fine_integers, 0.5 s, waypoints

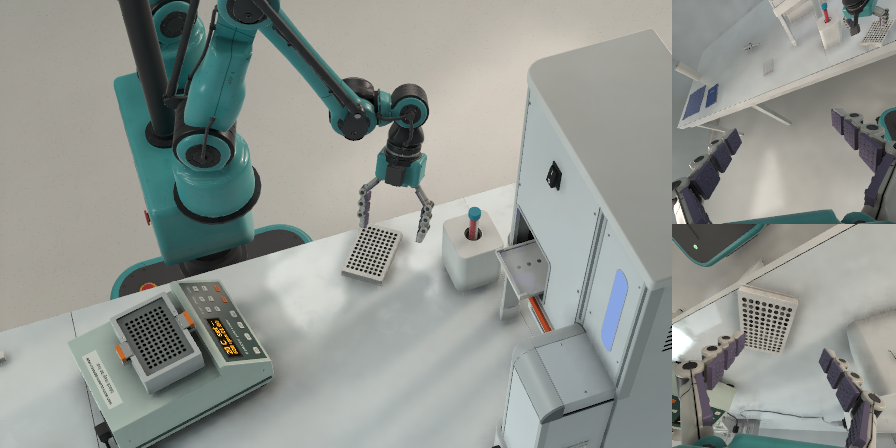R 324 -373 66, -26 -33 -91, 79 -61 0, 100. L 551 85 375, 33 -71 -62, -92 -11 -37, 116. Camera -77 -1576 1778, 14 58 -80, 95 -30 -5
32393,-37295,6632,26029,12722,-5741,9997,55087,8464,37500,17849,-18865,11957,11598

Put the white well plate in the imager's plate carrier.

31428,-33096,3080,26048,12599,-5785,9998,55070,8535,37500,17839,-18864,11975,11600
